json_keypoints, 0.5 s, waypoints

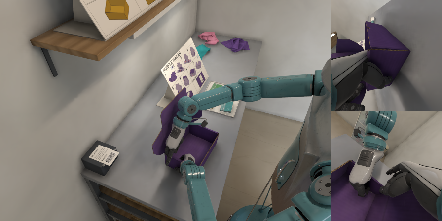R 546 113 887, 7 -2 -100, 10 100 -1, 28, tips 15 34 124, 21 103 125, 5 51 125. L 520 117 806, 60 4 -80, -6 100 1, 4, tips 12 -35 122, 21 -53 123, 5 -55 123. Base. Camera 279 606 1667, 38 -62 -68, -86 -50 -2
{"right": {"points": [537.6, 114.6, 1007.0, 543.6, 89.1, 887.5, 548.2, 136.4, 887.1], "thumb": [15.3, 34.0, 124.5], "index": [20.8, 102.5, 125.3], "middle": [4.6, 50.7, 125.3]}, "left": {"points": [447.9, 112.7, 902.3, 519.1, 129.2, 806.4, 520.4, 105.5, 806.2], "thumb": [12.2, -35.5, 121.8], "index": [21.1, -53.4, 123.0], "middle": [4.7, -55.1, 123.2]}, "base": [0.0, 0.0, 0.000]}

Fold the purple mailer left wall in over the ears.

{"right": {"points": [539.2, 114.9, 1005.7, 545.2, 91.8, 886.2, 549.3, 134.0, 885.8], "thumb": [15.4, 40.3, 124.5], "index": [20.7, 103.4, 125.2], "middle": [4.5, 50.6, 125.3]}, "left": {"points": [449.2, 115.6, 889.9, 519.1, 131.5, 793.2, 520.3, 111.3, 792.8], "thumb": [17.3, -52.4, 115.9], "index": [20.4, -44.4, 119.2], "middle": [4.3, -49.2, 121.2]}, "base": [0.0, 0.1, 0.000]}
